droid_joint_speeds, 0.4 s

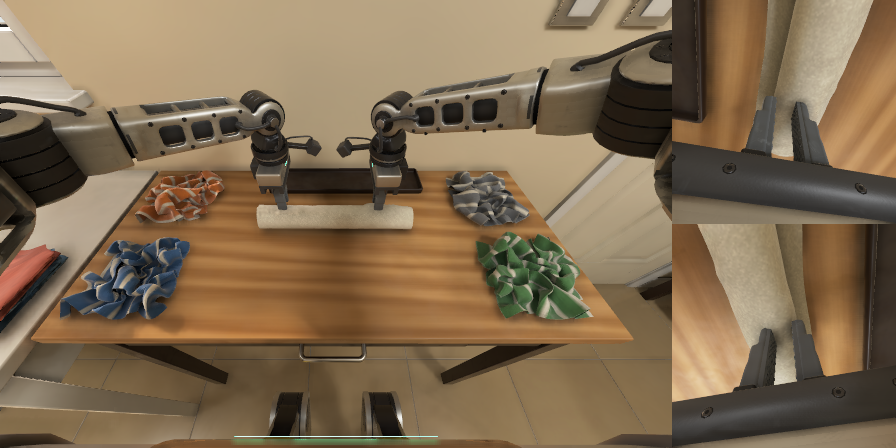R joints 98 18 -118 74 -75 68 -39, 521 -99 857, 0 0 -100, 100 0 0, 17. L joints 85 25 -95 75 -92 81 -40, 523 127 858, 0 0 -100, -100 -1 0, 17. Torso joints 385. Base. Head 0 50. Camera 117 0 1254, 65 0 -76, 0 -100 0

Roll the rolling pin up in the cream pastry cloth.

[-0.07, -0.10, 0.04, -0.30, 0.04, 0.06, -0.18, 0.84, -0.01, -0.12, 0.02, -0.29, 0.02, 0.01, -0.17, 0.84, 0.000, 0.000, 0.000, 0.000, 0.00, 0.00]
